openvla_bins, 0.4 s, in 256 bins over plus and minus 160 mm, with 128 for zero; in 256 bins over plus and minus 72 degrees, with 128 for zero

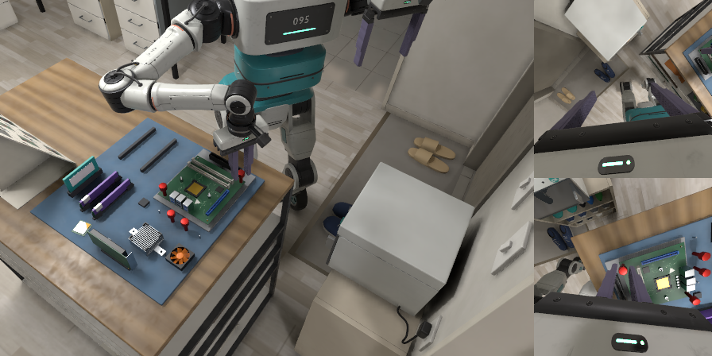R -70 -16 1068, -5 62 78, -86 37 -35, 27. L 293 -313 1007, -6 62 78, -92 26 -28, 128. Base. Camera 903, 6 -62 -78

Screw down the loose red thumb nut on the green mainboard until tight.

128 128 128 133 72 57 54 128 128 128 128 128 128 255 128 128 128
